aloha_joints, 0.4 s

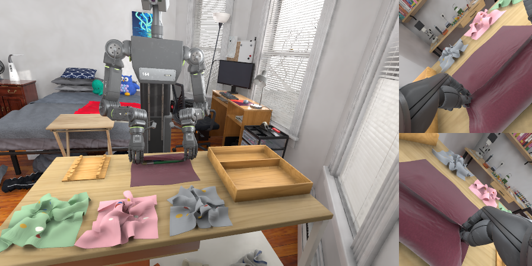R joints 4 11 -30 105 -6 -75 32, 451 -95 33, -7 -1 -100, 100 0 -7, 0, tips 13 40 103, 19 48 107, 3 46 107, -12 50 106, -27 51 95. L joints 1 14 -27 108 -3 -74 31, 443 118 33, -7 0 -100, -100 0 7, 0, tips 14 -45 103, 20 -50 108, 3 -42 105, -12 -50 105, -28 -51 94. Torso joints 821. Base. Camera 1273 -71 499, -89 26 -37, 25 96 8
[0.026, 0.241, -0.472, 1.884, -0.061, -1.292, 0.536, 0.00, 0.014, -0.045, 0.103, 0.020, -0.050, 0.108, 0.003, -0.042, 0.105, -0.012, -0.050, 0.105, -0.028, -0.051, 0.094, 0.070, 0.199, -0.520, 1.839, -0.098, -1.310, 0.566, 0.00, 0.013, 0.040, 0.103, 0.019, 0.048, 0.107, 0.003, 0.046, 0.107, -0.012, 0.050, 0.106, -0.027, 0.051, 0.095, 0.821, 0.000, 0.000, 0.000]

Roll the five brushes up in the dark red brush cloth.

[0.059, 0.233, -0.467, 1.853, -0.036, -1.312, 0.521, 1.00, 0.013, 0.012, 0.103, 0.018, -0.090, 0.103, 0.003, -0.090, 0.105, -0.011, -0.089, 0.103, -0.024, -0.087, 0.086, 0.113, 0.213, -0.535, 1.809, -0.054, -1.323, 0.581, 1.00, 0.013, -0.011, 0.104, 0.017, 0.090, 0.104, 0.003, 0.089, 0.106, -0.011, 0.088, 0.103, -0.025, 0.084, 0.088, 0.822, 0.000, 0.000, 0.000]
